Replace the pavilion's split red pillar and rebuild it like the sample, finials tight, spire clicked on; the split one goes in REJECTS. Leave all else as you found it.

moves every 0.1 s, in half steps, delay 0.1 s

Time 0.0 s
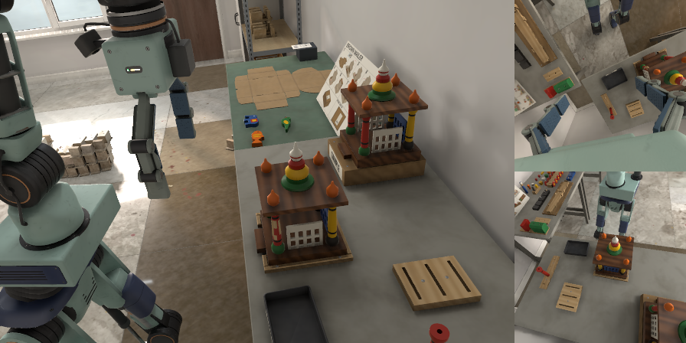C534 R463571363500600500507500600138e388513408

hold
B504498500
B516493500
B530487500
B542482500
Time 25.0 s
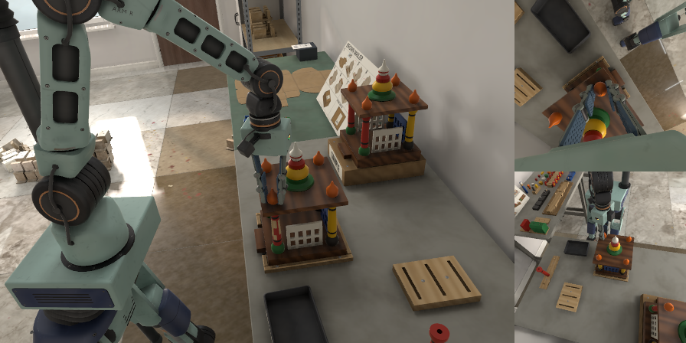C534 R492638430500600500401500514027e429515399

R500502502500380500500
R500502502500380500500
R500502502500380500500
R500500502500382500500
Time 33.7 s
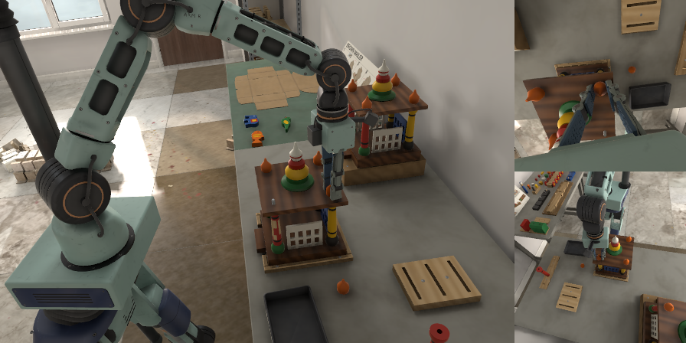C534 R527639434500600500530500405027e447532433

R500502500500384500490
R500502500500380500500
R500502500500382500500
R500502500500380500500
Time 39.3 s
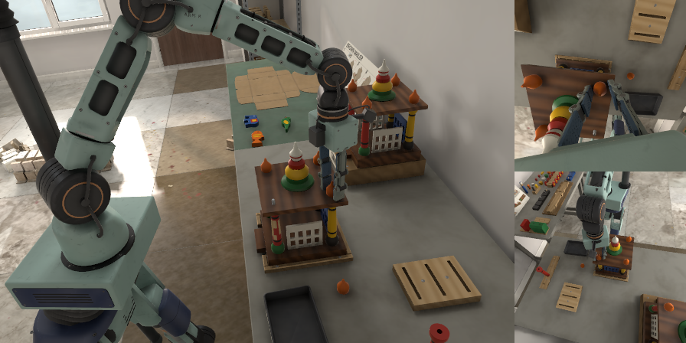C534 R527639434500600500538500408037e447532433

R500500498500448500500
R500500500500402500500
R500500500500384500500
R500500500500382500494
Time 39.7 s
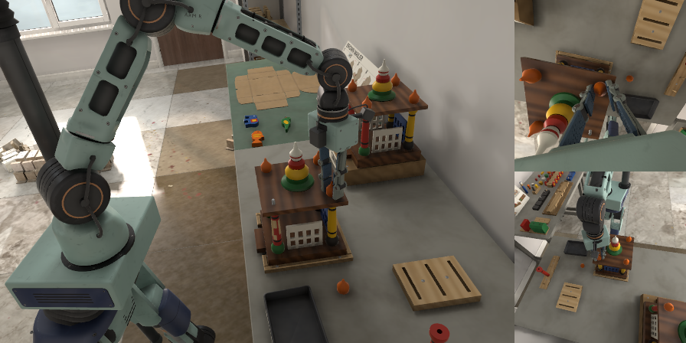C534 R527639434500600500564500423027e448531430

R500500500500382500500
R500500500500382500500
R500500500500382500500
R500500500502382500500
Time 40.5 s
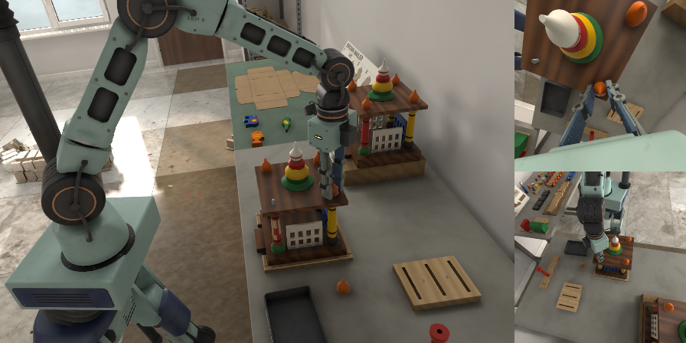C534 R527639434500600500562500579027e451528418

R500500500500382500500
R500500500500382500500
R500500500500382500500
R500500500500382500500
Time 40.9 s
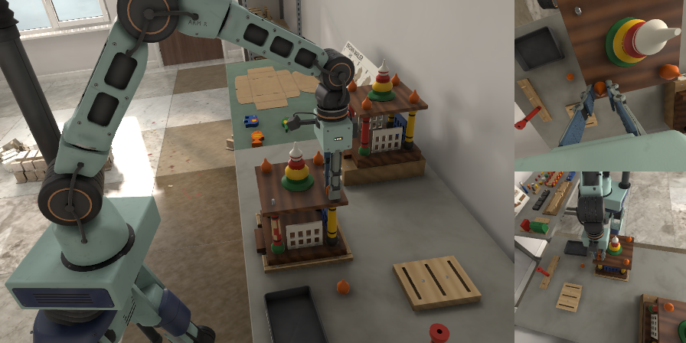C534 R527639434500600500478500597027e452528412

R500500500500382500500
R500500500500380500500
R500500500500380500500
R500500500500384500500
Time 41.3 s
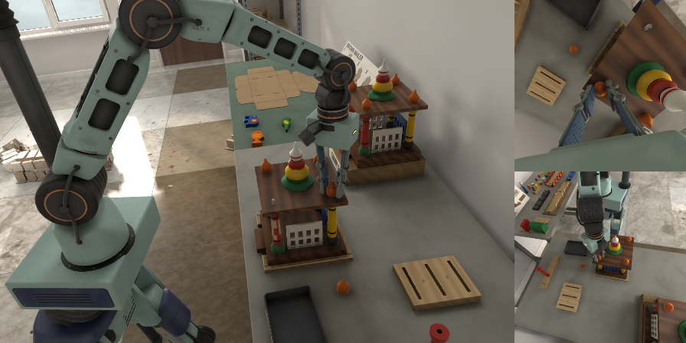C534 R527639434500600500410500543027e454529406

R500500500500382500500
R500500500500382500500
R500500500500382500500
R500500500500382500500e507506479
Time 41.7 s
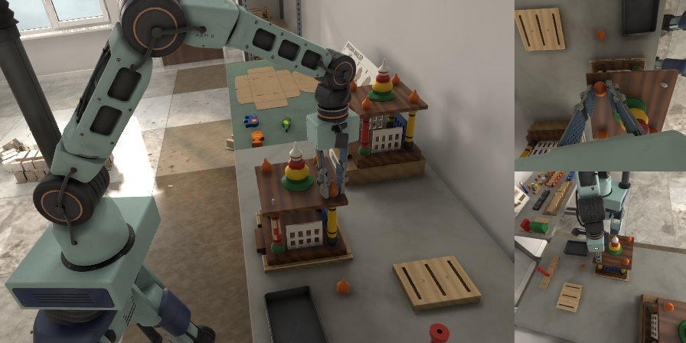C534 R527639434500600500410500457027e456530400

R500500500500382500500
R500500500500390500500
R500500500500432500500
R500500500500474500500
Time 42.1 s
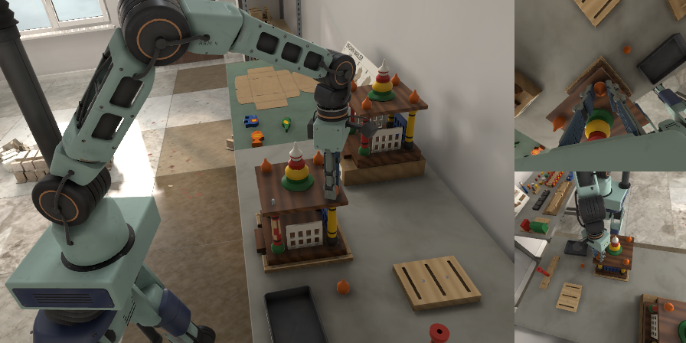C534 R527639434500600500474500403027e458531395

hold
hold
R500500500500552500510
R500500500500602500509
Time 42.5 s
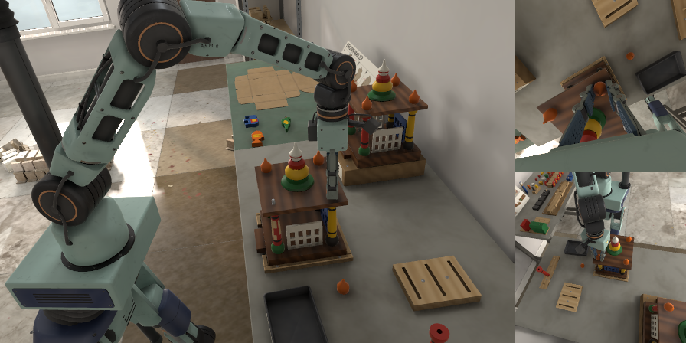C534 R527639434500600501486501401027e458531394

R500500500500618500500
R500500500500618500500
R500500500500618500500
R500500500500618500500
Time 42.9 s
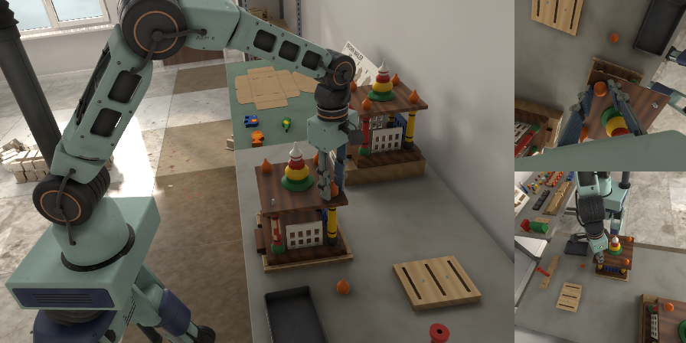C534 R527639434500600500418500443036e456530399

R500498500500620500500
R500498500500620500500
R500500500500618500500
R500500500500618500500
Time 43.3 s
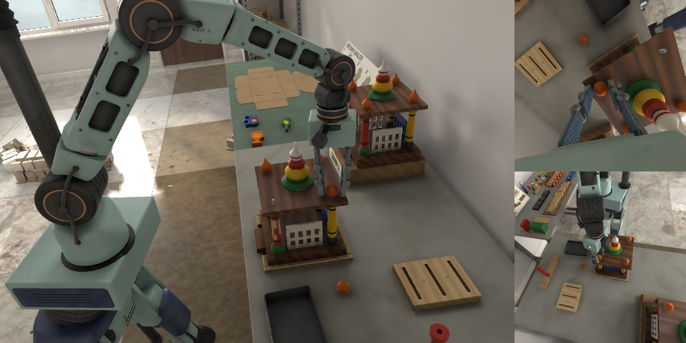C534 R527638434500600500404500530036e454529405

R500500500500618500500
R500500500500618500500
R500500500500618500500
R500500500500620500500
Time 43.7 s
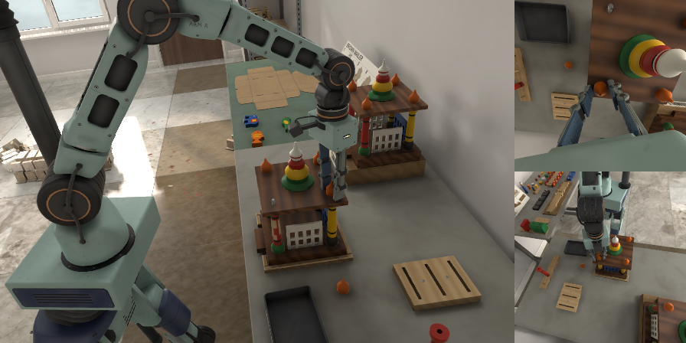C534 R527639434500600500463500593036e452528411

R500500500502620500500
R500500500502618500500
R500500500500620500500
R498500500500620502500
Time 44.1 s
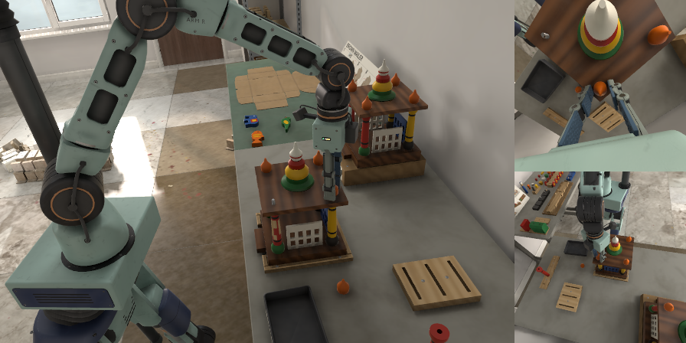C534 R527639434500600501549499587036e451528416

R500500500500620502500
R500500500500618500500
R500500500500618500500e491506536
R500500500500618500500
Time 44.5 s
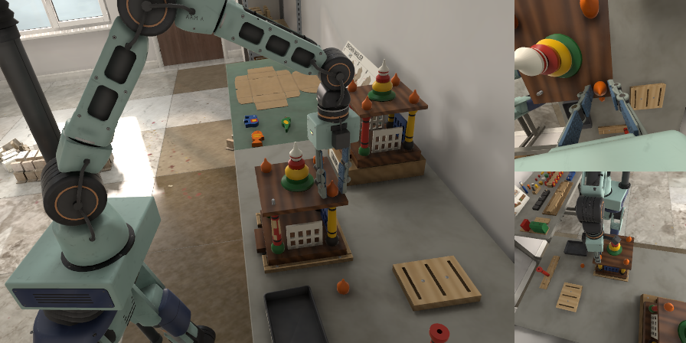C534 R527639434500600501599500515036e449529422

R500500500500618500500
R500502500498618500500
R500500500500620502500
R500500500500610500487
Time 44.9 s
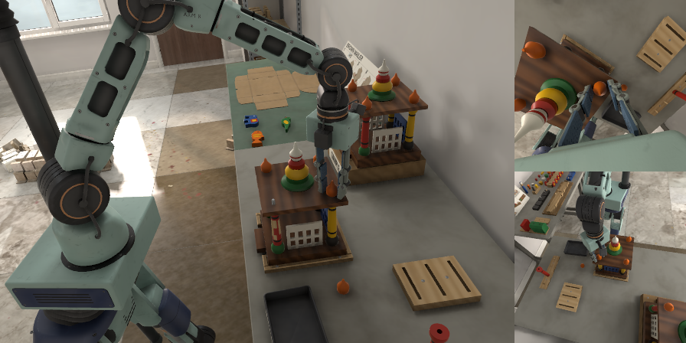C534 R527639434500600500574500432036e448531430

R500500498500566500500
R500500500500510500500
R500500500500448500500
R500500500500404500500
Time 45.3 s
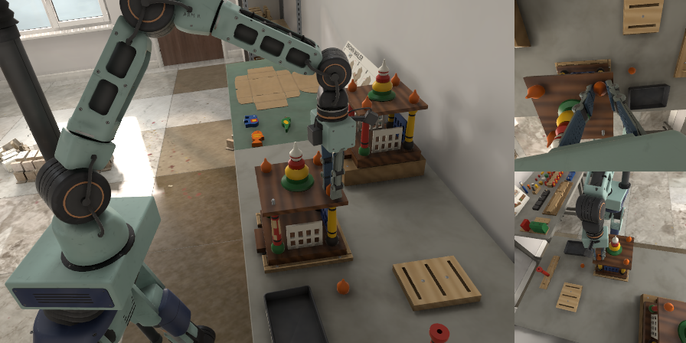C534 R527639434500600501533501406027e447532433

R500500500500384500500
R500500500500380500494
R500500500500380498500
R500500500500382498500
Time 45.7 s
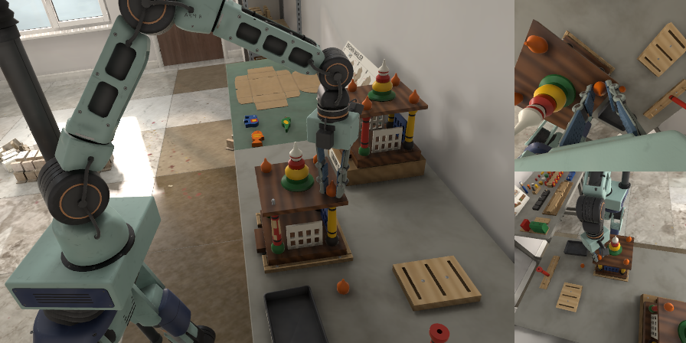C534 R527639434499600500591501458027e448530427

R500500500500382500500
R500500500500382500500
R500500500500382500500
R500500500500382500500
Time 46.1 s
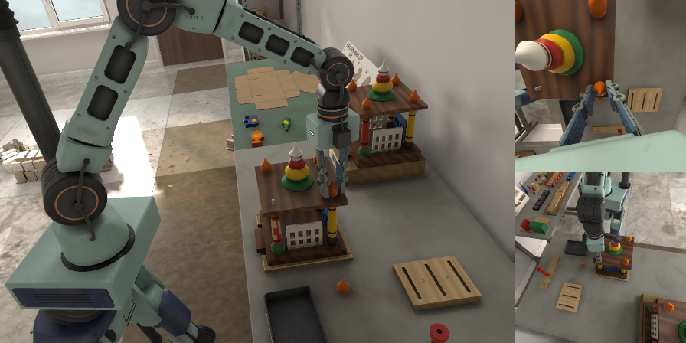C534 R527639434500600500590500544027e450529421

R500500500500382500500
R500500500500382500500
R500500500500382500500
R500500500500382500500
